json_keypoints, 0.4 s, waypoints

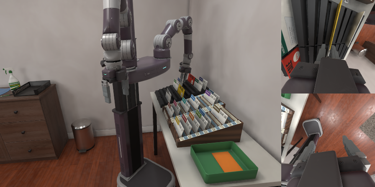R 214 -404 394, 0 0 -100, 0 -100 0, 94. L 64 513 193, -12 -14 -98, -71 -68 18, 20. Base. Camera 741 -854 671, -61 70 -37, 77 64 -5
{"right": {"points": [213.6, -403.9, 514.5, 214.0, -347.1, 394.3, 214.0, -461.1, 394.6]}, "left": {"points": [78.5, 529.5, 311.0, 49.9, 499.7, 196.6, 78.3, 526.7, 189.4]}, "base": [0.0, 0.0, 0.000]}

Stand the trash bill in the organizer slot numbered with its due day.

{"right": {"points": [212.9, -403.4, 514.7, 213.4, -346.8, 394.5, 213.3, -460.8, 394.9]}, "left": {"points": [-29.3, 617.7, 290.2, -59.0, 588.6, 175.9, -30.6, 615.6, 168.6]}, "base": [0.0, 0.1, 0.000]}
